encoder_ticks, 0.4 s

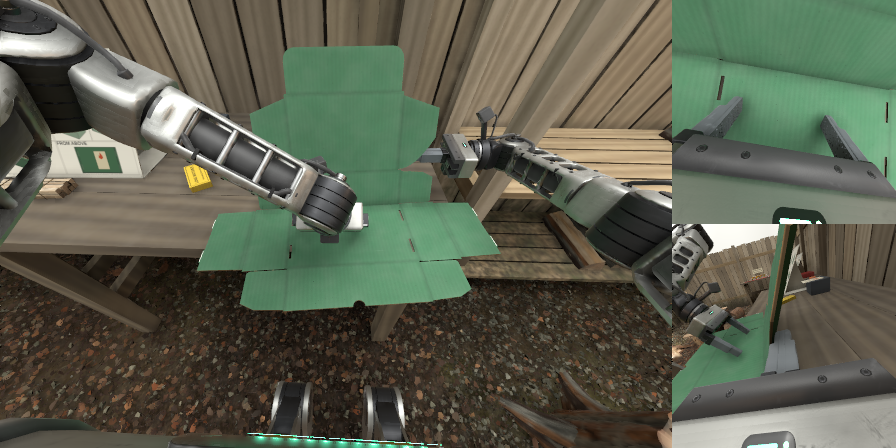R joints 70 31 -78 36 -13 83 -103, 588 -153 923, 4 100 -6, 100 -4 1, 0. L joints 104 14 -120 115 55 -71 115, 443 28 839, 58 2 -82, 4 -100 0, 110. Torso joints 335. Base. Head 3 48. Camera 118 3 1206, 66 3 -75, 4 -100 0
2847,2403,1160,2453,1898,2997,878,0,3234,2202,684,3360,2676,1236,3361,110,335,0,0,2048,2077,2599

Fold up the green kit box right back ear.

2852,2525,1131,2692,1923,2974,903,0,3215,2170,638,3397,2545,1182,3467,110,336,0,0,2048,2077,2599
